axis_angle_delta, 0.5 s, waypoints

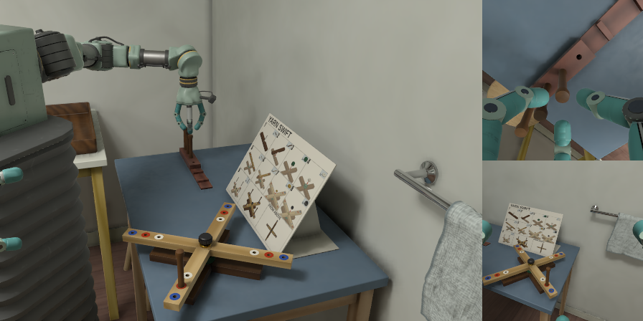R 390 -198 1168, 43 90 -7, 82 -42 -39, 142, tips 0 -82 147, 71 41 147, -71 41 147. L 114 709 918, 1 0 -100, 53 -85 0, 33, tips 0 24 146, 21 -12 147, -21 -13 146. Base. Camera 929 -554 1477, -40 82 -42, 89 45 2

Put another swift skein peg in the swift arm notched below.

right position: 0.0 0.0 0.0
left position: 0.0 0.1 -5.4; gripper: 3.3; thumb: 0.0 0.0 0.0; index: 0.1 0.0 0.0; middle: 0.0 0.0 0.0
base: 0.0 0.0 0.0
